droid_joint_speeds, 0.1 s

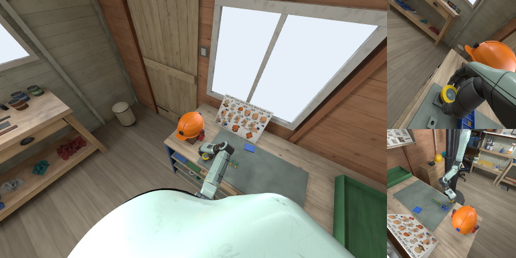R joints 64 13 80 36 -85 -81, 398 -382 83, 0 -4 -100, 96 27 -1, 47, tips 20 23 149, 31 89 150, 8 89 150, -13 51 68. Torso joints 787. Base. Head -36 52. Camera 91 -45 981, 50 -36 -78, -59 -81 0

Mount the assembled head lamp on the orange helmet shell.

[-0.26, -0.38, 0.85, -0.20, 0.24, 0.10, 0.72, 0.000, 0.000, 0.000, 0.000, 0.000, 0.000, 0.000, 0.000, 0.000, 0.000, 0.000, 0.000, 0.000, 0.000, 0.000, 0.00, 0.00, 0.00]
